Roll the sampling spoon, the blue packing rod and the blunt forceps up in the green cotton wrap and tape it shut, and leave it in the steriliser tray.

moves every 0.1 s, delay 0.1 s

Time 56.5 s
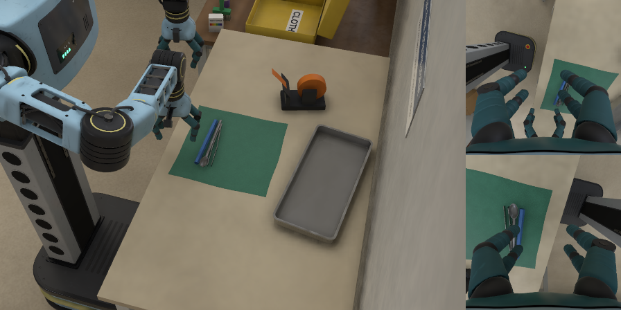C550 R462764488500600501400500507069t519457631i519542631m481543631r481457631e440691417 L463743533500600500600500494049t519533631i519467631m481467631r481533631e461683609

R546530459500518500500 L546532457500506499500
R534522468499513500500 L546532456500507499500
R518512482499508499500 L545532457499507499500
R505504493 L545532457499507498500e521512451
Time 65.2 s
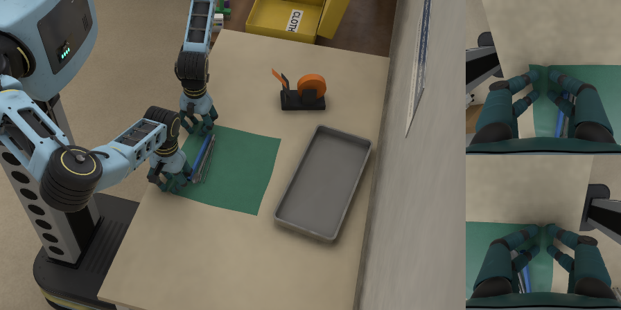C550 R459783462501600500404501528007t519487629i519510628m481510628r481490628e427697400 L473783510500600500596500471006t519513628i519490628m481489628r481511628e475700581

Rt500507498i500489496m500489496r500511496 Lt500493499i500511496m500512496r500488495
Rt500503500i500495499m500495499r500505499 Lt500497500i500505499m500506499r500493498
Rt500504499m500494498 Lt500496499i500507498m500507498r500492497
Rt500505499i500494498r500506498 Lt500495499
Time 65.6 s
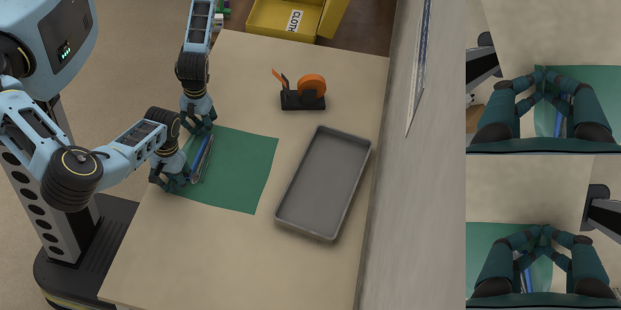C550 R459783462501600499404501528000t519491628i519506628m481506628r481494628e427697400 L473783510500600500596500472000t519509628i519494628m481493628r481508628e475700581

Rt500506499i500492497m500491497r500508497 Lt500494498i500509496m500509496r500490495
Rt500512495i500484491m500483491r500517491 Lt500488495i500517491m500518491r500481490
Rt500516493i500478487m500478487r500522487 Lt500485493i500522487m500522487r500476487
Rt500520489i500472481m500472481r500528481 Lt500478487i500531477m500531477r500467476
Rt500522487i500470478m500470478r500530478 Lt500477486i500532476m500532476r500466475
Rt500523486i500468475m500468475r500531475 Li500532475m500533475r500466474
Rr500532475
R499501499t500524486i500468475 L500501501
R500500499 L500500501
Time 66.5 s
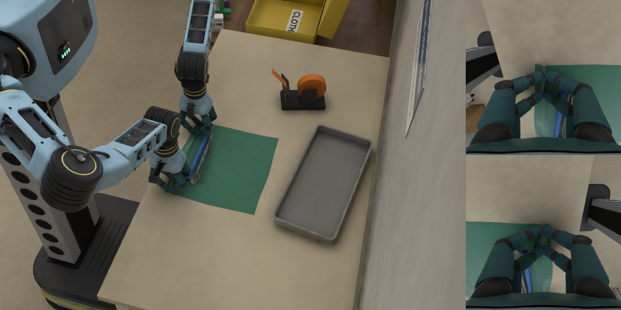C550 R459783462501600499404501528000t519491628i519505627m481505628r481496627e427697400 L473783510500600500596500471000t519509628i519494627m481493627r481508628e475700581

R500498499 L500499501
Rt499524485 L499498501t500477486
R499496500m500467474 L499496501r500465473
R499495500 L499495501
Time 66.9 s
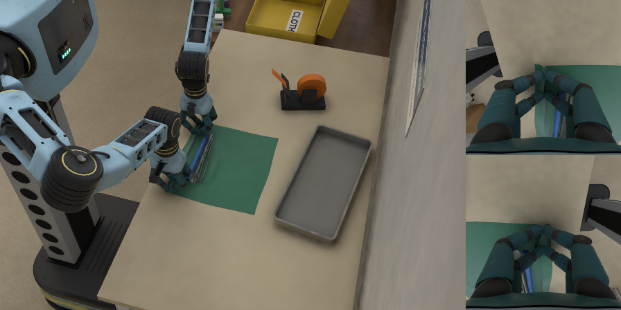C550 R459783462501600500404501528000t519491629i519505627m481505628r481496627e426697400 L473783510500600500596500472000t519509628i519494628m481495627r481509629e475700581

R499494500 L499494500t500477486
R499494500t500524485 L499494500
hold
Lr500464472
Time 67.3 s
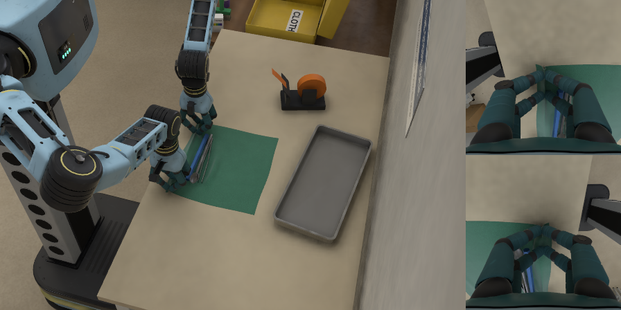C550 R459782462501600500404501528000t518491629i519505627m481505628r481496627e426696399 L473782510500600500596500472000t519508628i519494628m481495627r481509629e475699582

hold
R499499500
hold
hold
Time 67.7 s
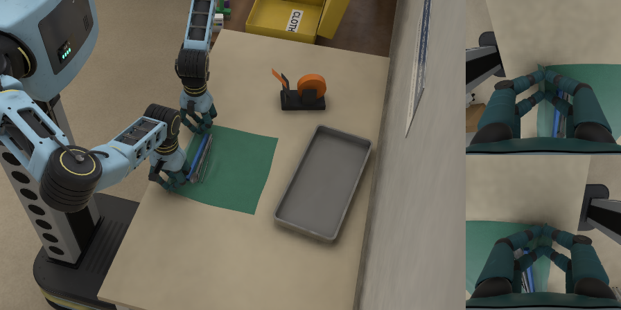C550 R459781462501600500404501528000t518491628i519505627m481505628r481496627e426696399 L473781510500600500596500472000t519508628i519494628m481494627r481508629e475699582

hold
hold
R499500500
Ri500467474
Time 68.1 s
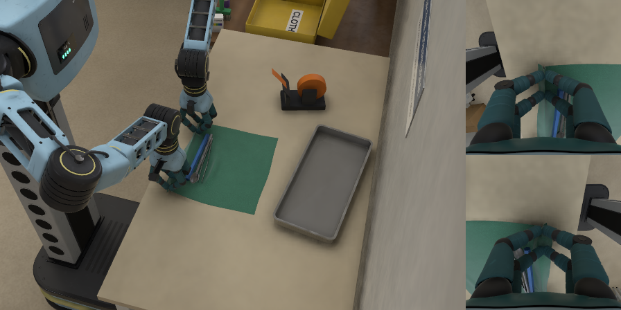C550 R459781462501600500404501528000t518491628i519506628m481505628r481496627e426696399 L473781510500600500596500472000t519508628i519494628m481495627r481508629e475699582

hold
hold
R499500500
hold
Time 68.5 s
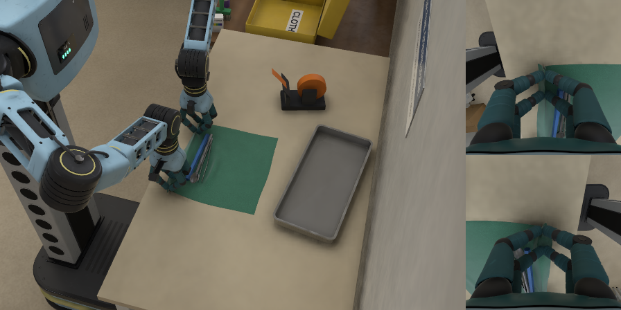C550 R459781462501600500404501528000t518492628i519506628m481505628r481496627e426696399 L473781510500600500596500472000t519508628i519494628m481494627r481508629e475699582

hold
hold
hold
hold
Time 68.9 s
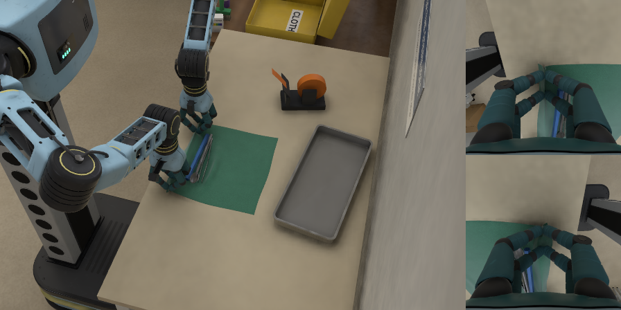C550 R459781462501600500404501528000t518492628i519506628m481505628r481496627e426696399 L473781510500600500596500472000t519508628i519494628m481495627r481509629e475699582

hold
Ri500465472
hold
hold
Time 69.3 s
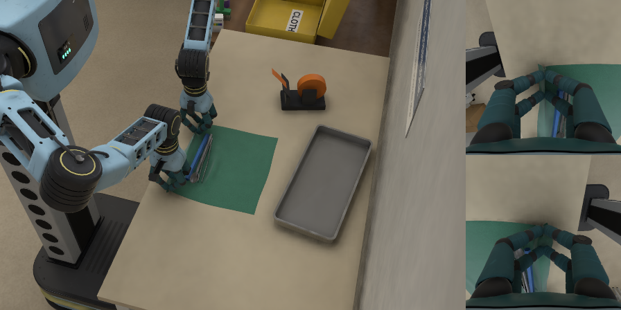C550 R459781462501600500404501528000t518493628i519507629m481505628r481496627e426696399 L473781510500600500596500472000t519508628i519494628m481495627r481509629e475699582

Li500533475
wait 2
R502495499 L502495499
R505492498 L505491499
R508489497 L508489498
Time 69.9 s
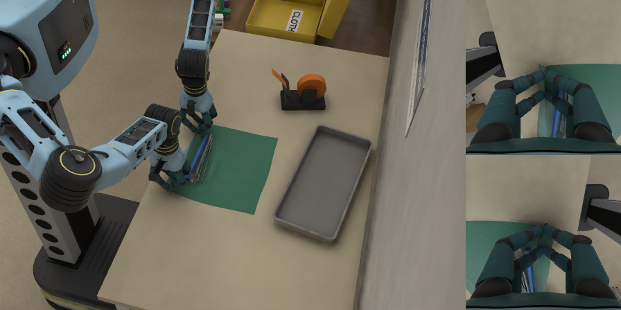C550 R460780462501600500404501528000t518493628i519507629m481505628r481496627e426696399 L474780510500600500596500472000t519508628i519494628m481495627r481509629e475699582

R511490496 L510490497
R512492496 L512492496
R513493496 L514493496
R514495496 L514495496
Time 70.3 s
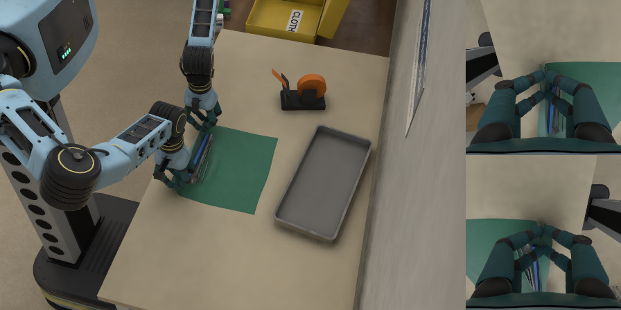C550 R463778460500600500404500528000t518493628i519507629m481505628r481496627e427695399 L478778509500600500596500472000t519508628i519494628m481495627r481508629e475698581

R514497496 L514497496
R514500495e505496504 L514500496
R513503495e505499505 L514503496
R513506495e505500505 L513505496
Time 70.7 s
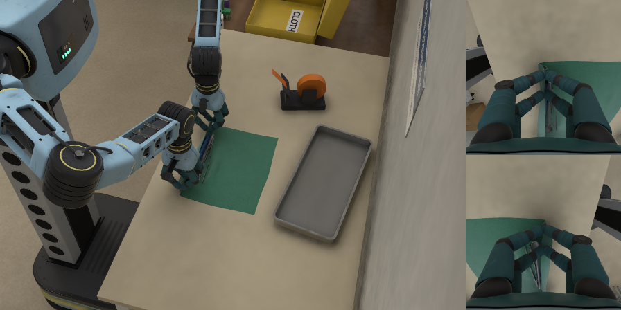C550 R468777459500600500404500528000t518493628i519507629m481505628r481496627e427694400 L482777507500600500596500472000t519508628i519494628m481495627r481508629e476697580

R513506496 L513506496
R509505497 L509505498
hold
hold
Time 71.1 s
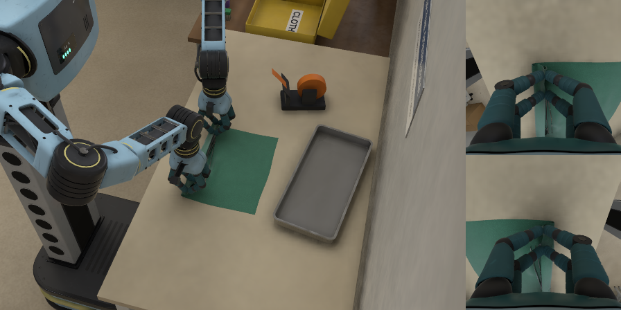C550 R472779458500600500404500528000t518493628i519507629m481505628r481496627e429694401 L486779506500600500596500472000t519508628i519494628m481495627r481508629e476698578

hold
L499499500
hold
hold
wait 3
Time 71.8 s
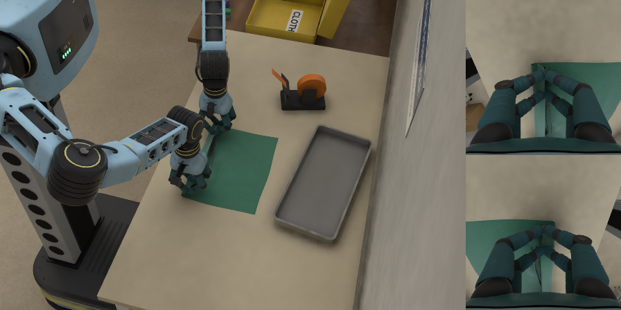C550 R472779458501600500404501528000t518493628i519507629m481505628r481496627e429694402 L486779506500600500596500472000t519508628i519494628m481495627r481508629e476698578

L499500500
hold
hold
hold
L499499500
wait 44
R500499500t501521488i500467476m500470478r500530478 Lt500478488i500530478m500529479r500466475
Rt500518490i500471480m500473482r500526482 L500499500t500481490i500527482m500526483r500470479
R502499500t500512494i500478487m500481489r500519489 L502499500t500486493i500520488m500519489r500477486
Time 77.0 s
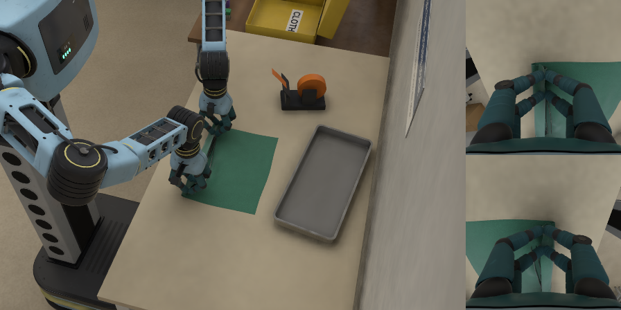C550 R472779458501600500404501528000t518493628i519507629m481505628r481496627e429694402 L486779506500600500596500472000t519508628i519494628m481495627r481509629e476698578

R502500500t500499500i500496497m500499499r500501499 L503500499t500500499i500502499m500501500r500495497
R504500499t500490503i500510502m500512503r500487503 L504500499t500510503i500489503m500488504r500509502
R505501498t501488503i500512502m500513503r500485503 L505501499t500511503i500486503m500485504r500511502
R507500497t501490503i500513503r500488503 L508500499t500510503i500486503m500486504r500511502
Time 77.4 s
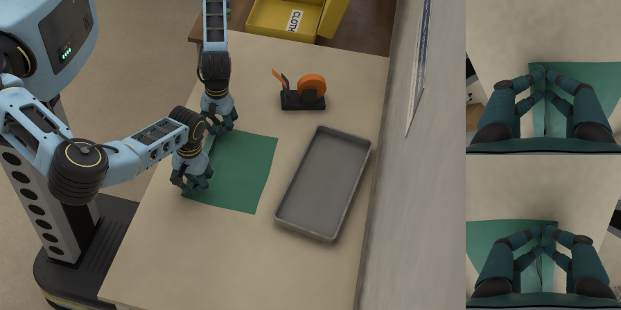C550 R473779458500600500404501528013t518485630i519513630m481513630r481487630e429694402 L488779506500600500596500472012t519516631i519487630m481487630r481514630e476698577

R510500495t500496501i500506501 L511500498t500504500i500493501m500493501r500506500
R512499494 L513499498t500501500i500498500m500498500r500502500
R513500493 L514500498
R513500493 L514500498
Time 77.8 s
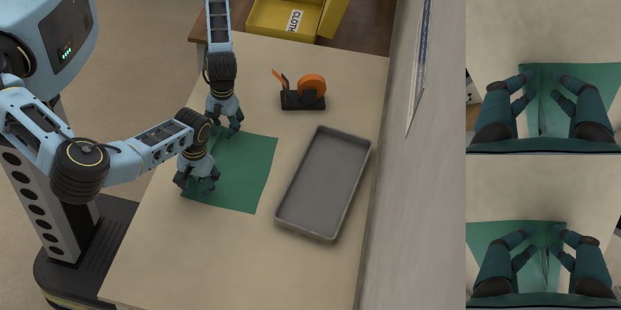C550 R476779456500600500404500528022t518481631i519519631m481518631r481481631e430695403 L491779505500600500596500472023t519520631i519481631m481480631r481520631e476698576

R513499493 L514499498
R514498494500500500500 L515498498
R515496494 L517496498
R520490493 L521490496
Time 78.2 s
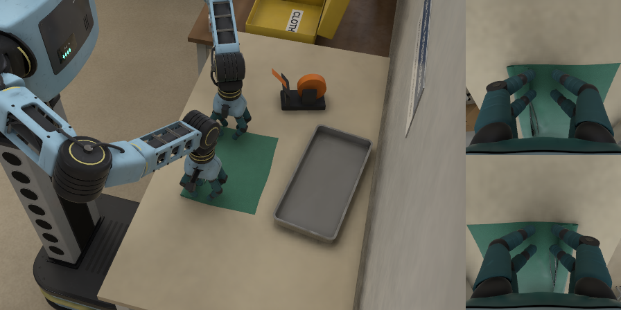C550 R481779454500600500404500528022t518481631i519519631m481519631r481481631e431695404 L496779505500600500596500472023t519520631i519481631m481480631r481520631e477698575

R525484492 L526484494
R528479491 L528479492
R528478492 L528478491
R520483494 L520483494
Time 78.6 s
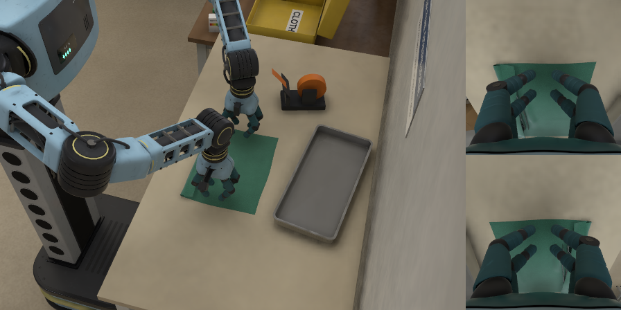C550 R490774451500600500404500528022t518481631i519519631m481519631r481481631e433693406 L505774502500600500596500472023t519520631i519481631m481480631r481520631e478696571

L511489496
R503495499 L504495499
hold
hold
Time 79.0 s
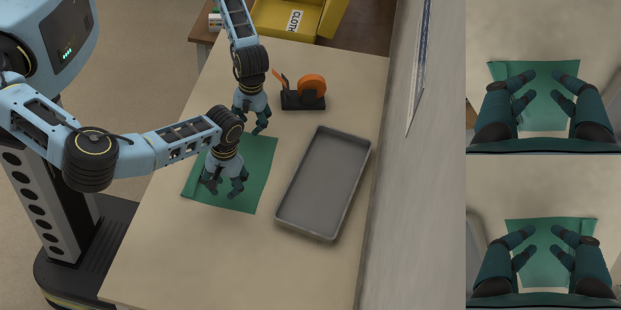C550 R493772450500600500404500528022t518481631i519519631m481519631r481481631e434692407 L508771501500600500596500472023t519520631i519481631m481481631r481520631e478696569

hold
R514505498 L512505494
R528510496 L524511489
R537517494 L532518485
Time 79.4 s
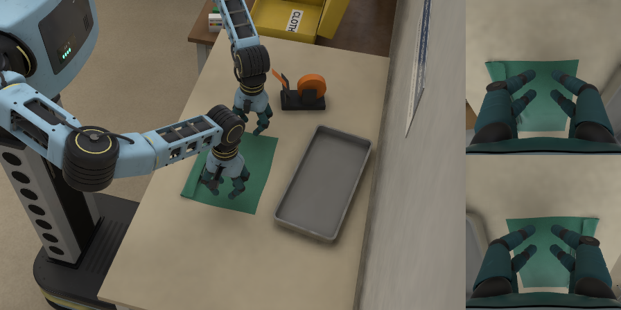C550 R496773450500600500404500528022t518481631i519519631m481519631r481481631e436693410 L511772500500600500596500472023t519520631i519481631m481480631r481520631e478696566

R536521494 L532522486
R526523495 L523523490500499499500
R515522497500499499500 L514522495
R506520498 L505519498
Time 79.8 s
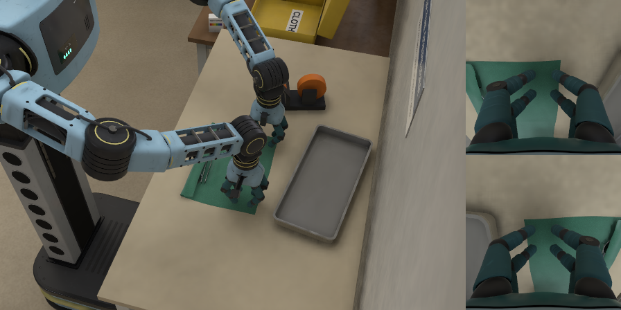C550 R506779448499600500404499528022t518481631i519519631m481519631r481481631e440698419 L520780497499600500596501472023t519520631i519481631m481481631r481520631e477701556

R501517499 L501516500
R500511500 L499511500
hold
hold
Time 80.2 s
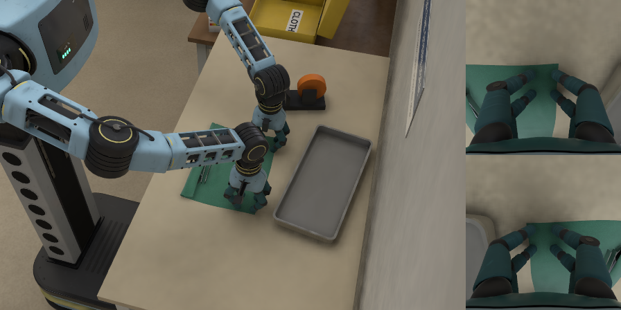C550 R507783448500600500404500527022t518481631i519519631m481519631r481481631e440700421 L521783496500600500596500472022t519519631i519481631m481481631r481519631e477702554

Rt500501500i500499500m500499500r500501500 Lt500499500
Rt500506498i500491497m500490497r500510497 Lt500492498i500511497m500511497r500488497
Rt500512496i500482493m500482493r500518493 Lt500485494i500522491m500522491r500477491
Rt500515494i500478490m500478490r500522490 Lt500480491i500529485m500529485r500471485
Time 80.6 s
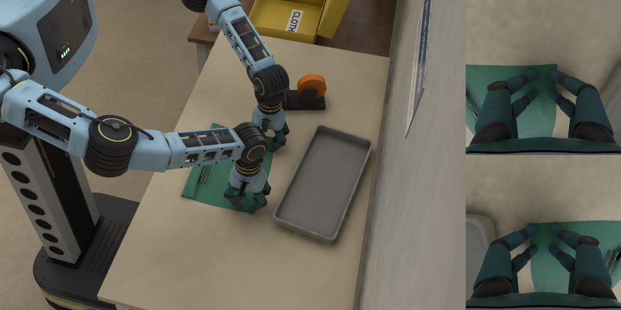C550 R507783448500600500404500527014t518485630i519514630m481514630r481486630e440701422 L521783496501600500596499472013t519515630i519486629m481486629r481514630e477702554

Rt500509497i500486494m500486494r500514494 Lt500488495i500518491m500518491r500482491
Rt500502500i500495499m500493498r500507498 Lt500495499i500508497m500510496r500490496
Rt500500501i500499501m500497500r500503500 Lt500498501i500503500m500506499r500495499
Li500504499
L499502501i500504499
Rt500502500i500497499m500495498r500505498 Lt500496499i500507498m500508497r500492497
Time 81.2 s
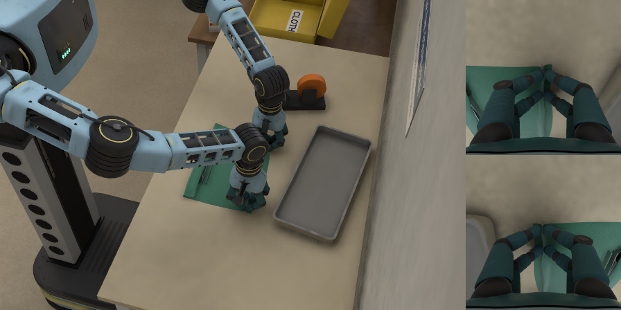C550 R507783448500600500404500527000t518491628i519506628m481508628r481492628e440701422 L521783496501600500596499472000t519509628i519493628m481492628r481508628e476703554

Rt500507497i500489495m500488494r500512494 Lt500493497i500511495m500512494r500487494
Rt500512494i500482490m500480489r500520489 Lt500490496i500515493m500516492r500484492
Rt500520489i500472480m500469479r500531479 Lt500483491i500525484m500527483r500473483
Rt500522487i500469477m500467476r500533476 Lt500479488i500530479m500532478r500468478
Rt500523486i500468476m500466474r500534474 Lt500477486i500532476m500534475r500466475
Li500532475m500534474r500466474
R499501500 L499501500
R499500500 L499500500i500532475
R499499500 L499499500t500476485m500535473r500466474
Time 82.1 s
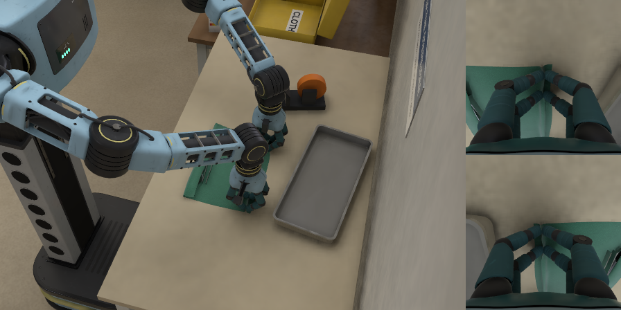C550 R507783448500600500404500527000t518491628i519505627m481506628r481493628e440701422 L521783496501600500596499472000t519508628i519494628m481492628r481507628e476703554

R499498500i500468476 L500498500
R499497500i500468475 L499497501
R499495500t500524485 L499495501
R498494500r500535473 L498494501
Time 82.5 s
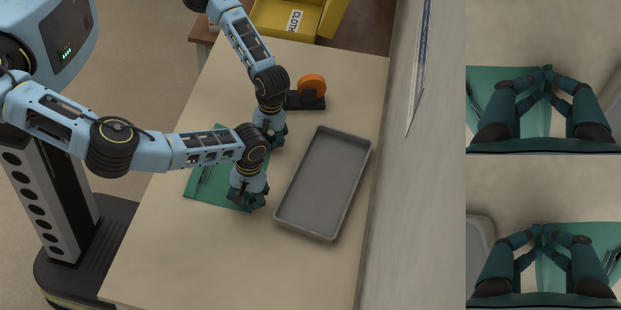C550 R507783448500600500404500527000t518491629i519505627m481506628r481493628e440700421 L521783496500600500596500472000t519508628i519494628m481492628r481507628e477702554

R498493500 L498493501
hold
hold
Rt500523486
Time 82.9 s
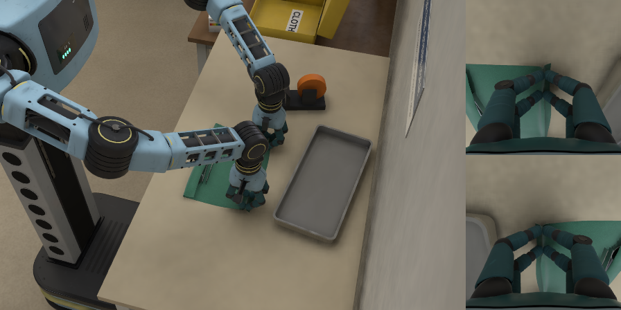C550 R507782448500600500404500528000t518492628i519506628m481506628r481492629e440700420 L521781496500600500596500472000t519508628i519494628m481492628r481507628e477702555

hold
hold
hold
hold
R498498500m500467474
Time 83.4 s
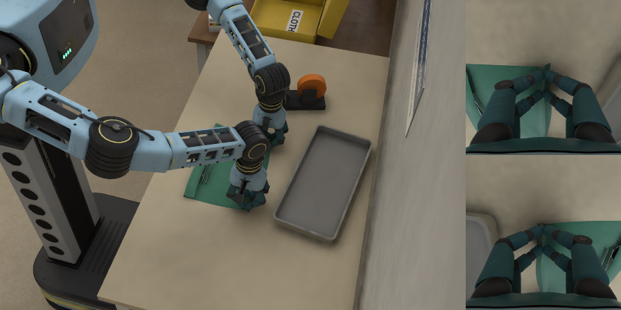C550 R507781448500600500404500527000t518492628i519506628m481506628r481492629e440699421 L521781496500600500596500472000t519508628i519494628m481492628r481507628e477701555

L498499501
hold
hold
hold
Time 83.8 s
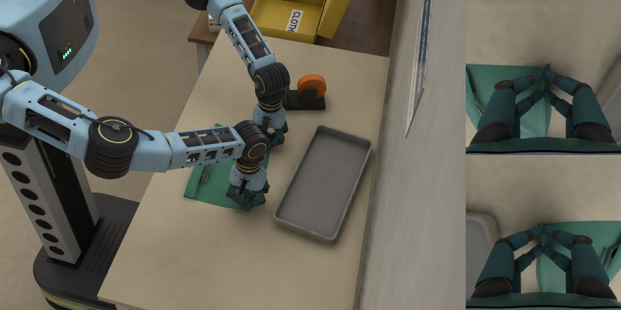C550 R507781448500600500404500527000t518492628i519506628m481506628r481492629e440699420 L521781496500600500596500472000t519508628i519494628m481492628r481507628e477701555

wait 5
R496493501 L496493501
R492486502 L492486502
R486475504 L486475504
R479467505 L479467506
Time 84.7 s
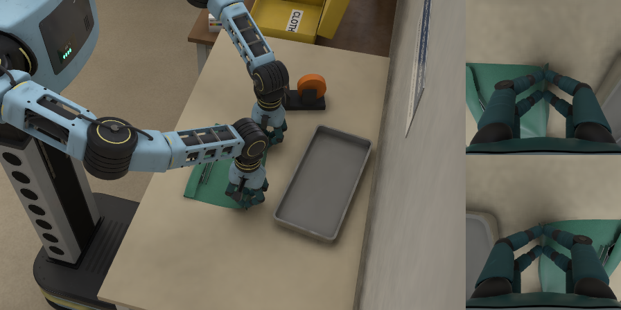C550 R506779449500600500404500527000t518492628i519506628m481506628r481492629e440698419 L520779497500600500596500472000t519508628i519494628m481492628r481507628e477701556

R472461508 L473462509e505478528
R467460509 L467460510
R462462511 L463462512
R459466512 L458466513
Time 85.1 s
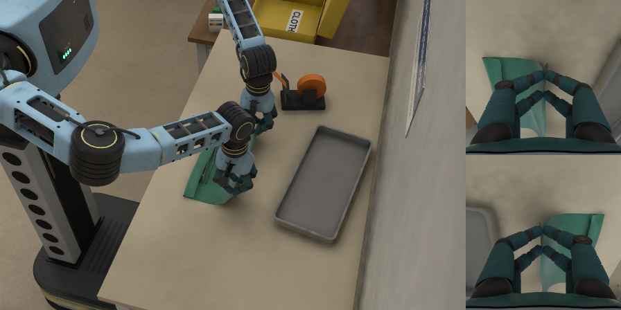C550 R498767451501600500404501527000t518492628i519506628m481506628r481492629e437692411 L512768499501600500596499472000t519508628i519494628m481492628r481507628e479694565

R455472513e485483479 L455472514
R451479514e485486481 L452479515
R449487515e485490483 L450487515
R448495515e486495485 L449494515
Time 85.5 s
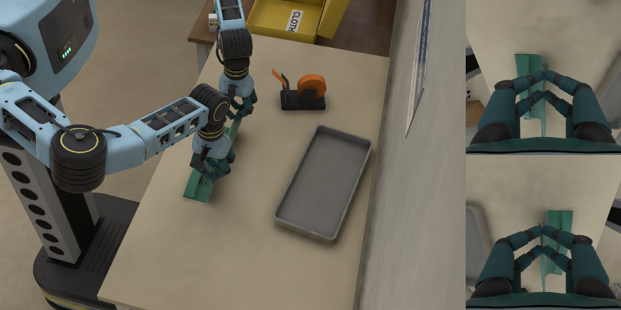C550 R484759455501600500404501527000t518492628i519506628m481506628r481492629e431686403 L498759503501600500596499473000t519508628i519494628m481492628r481507628e478689575

R449502515 L449502515
R451509515 L451509515
R454516514 L453516514
R457522513 L457521513
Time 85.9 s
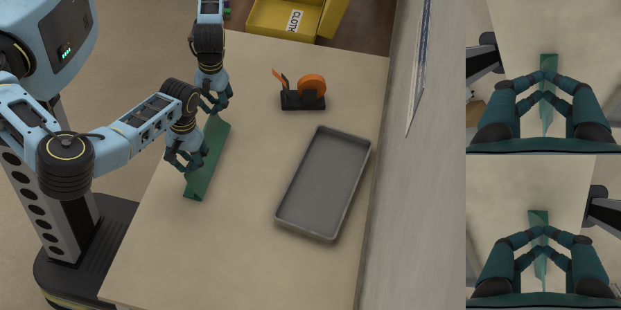C550 R469759459501600500404501527000t518492628i519506628m481506628r481492629e427685398 L483760507501600500596499472000t519508628i519494628m481492628r481507628e477689582

R464523510 L464522511
R471521508 L470521509
R476519507 L476519507
R479518506 L478519506
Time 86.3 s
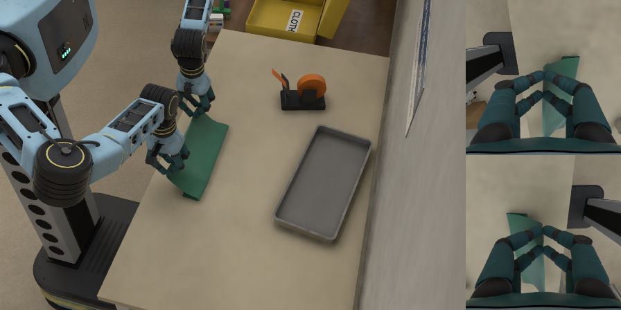C550 R458767462500600500404500527000t518492628i519506628m481506628r481492629e425689397 L472766510501600500596499473000t519508628i519494628m481492628r481507628e475692584

R481519506 L482519506
R483521505 L484521505
R486523504 L487523504
R489523503e502510504 L489523503
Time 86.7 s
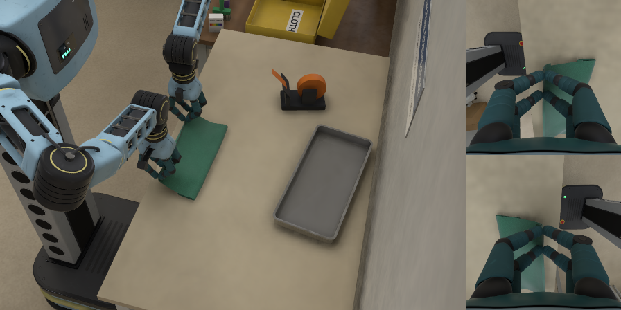C550 R452774464500600500404500527000t518492628i519506628m481506628r481492629e425693397 L466774512500600500596500473000t519508628i519494628m481492628r481507628e474697585

R493517502 L492517502
L495510502
hold
hold
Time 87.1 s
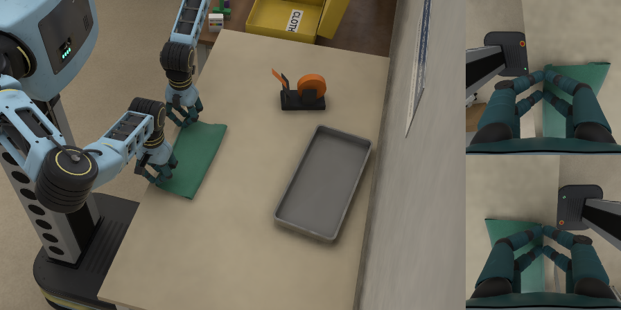C550 R451778464500600500404500527000t518492628i519506628m481506628r481492629e425695398 L464778512500600500596500472000t519508628i519494628m481492628r481507628e474699584

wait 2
R499500500
L500499500
R499501500
L500500499
hold
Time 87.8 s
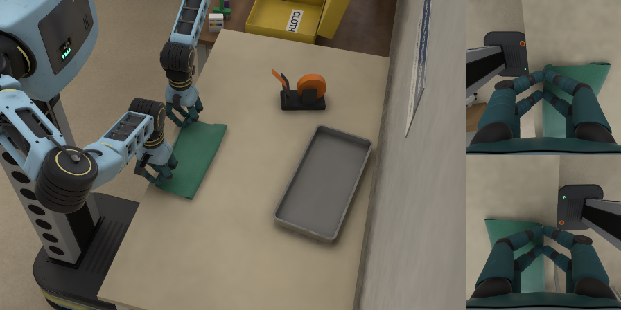C550 R450778464500600500404500527000t518492628i519506628m481506628r481492629e425695398 L464778513500600500596500472000t519508628i519494628m481492628r481507628e474699584

L499500500
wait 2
R499501500t500518490i500472481m500472481r500530479 L499501501t500481489i500527482m500530480r500472481
R498503500t500515493i500476485m500476485r500527483 L498503501t500484492i500523486m500526485r500476485e501498498
R497503501t500510496i500483491m500484491r500519489 L496503501t500489495i500516491m500518490r500483490
